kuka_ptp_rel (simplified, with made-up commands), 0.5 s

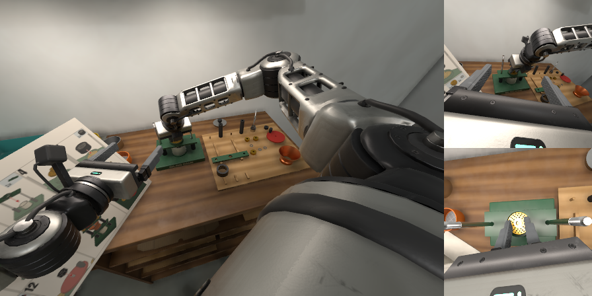R joints 91 45 -108 95 -122 65 81, 563 -249 105, 48 -16 -86, -31 -95 0, 26. L joints 85 29 -106 124 -13 -47 -82, 431 -88 241, 63 -76 -17, -77 -64 0, 106. Torso joints 402. Base. Head -44 44. Camera 99 -57 499, 52 -50 -69, -70 -72 0

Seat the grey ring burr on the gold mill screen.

R: PTP_REL {A1 2.19, A2 4.65, A3 1.16, A4 5.03, A5 4.86, A6 2.21, A7 -4.71}
R: GRIP(63.8)
L: PTP_REL {A1 0.03, A2 -0.09, A3 0.00, A4 -0.02, A5 0.08, A6 -0.06, A7 -0.04}
